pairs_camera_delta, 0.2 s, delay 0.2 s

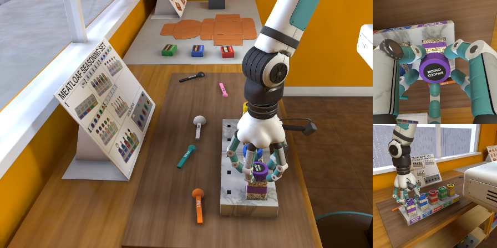R 162 101 840, 5 84 54, -92 24 -31, 54, tips 0 -35 147, 33 -11 146, 20 28 147, -21 28 146, -32 -11 146. Base. Camera 660, -4 -85 -53

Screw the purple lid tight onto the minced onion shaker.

position x=+0 y=+1 z=+1 rotation rx=-0.3 ry=+0.2 rz=+0.0 grip=-26 thumb thumb_x=+0 thumb_y=+8 thumb_z=+0 index index_x=-7 index_y=+2 index_z=+0 middle middle_x=-4 middle_y=-5 middle_z=+0 ring ring_x=+4 ring_y=-5 ring_z=+0 little little_x=+5 little_y=+2 little_z=+1 | base forward=+0 left=+0 turn_left=+0.0
